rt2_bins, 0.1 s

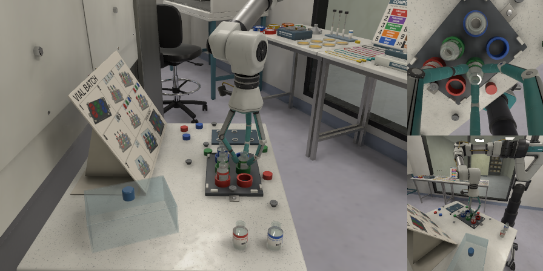R 358 -367 51, 0 0 -100, -100 8 0, 24, tips 0 -19 199, 16 10 199, -16 9 199. Base. Camera 709 395 536, -27 -85 -45, -95 31 -1

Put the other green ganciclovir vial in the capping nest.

0 128 128 127 128 128 128 241 128 124 129 133 131 130 123 132 130 128 128 128
